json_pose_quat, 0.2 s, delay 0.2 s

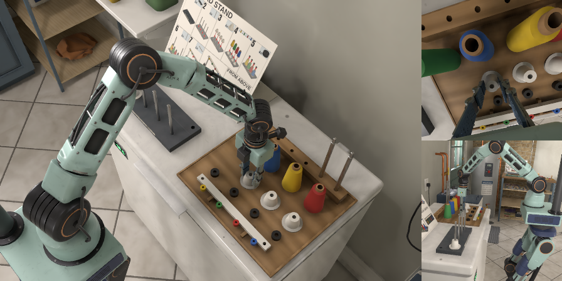R 530 -135 48, 0 0 -100, -8 -100 0, 36. Base. Camera -35 -552 1209, 40 42 -82, 72 -70 -1
{"arm": {"position": [0.530, -0.135, 0.048], "rotation": [0.001, 0.999, -0.043, -0.001], "gripper": 0.036}, "base": [0.000, 0.000, 0.000]}

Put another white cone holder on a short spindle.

{"arm": {"position": [0.530, -0.135, 0.056], "rotation": [0.001, 0.999, -0.042, 0.001], "gripper": 0.026}}
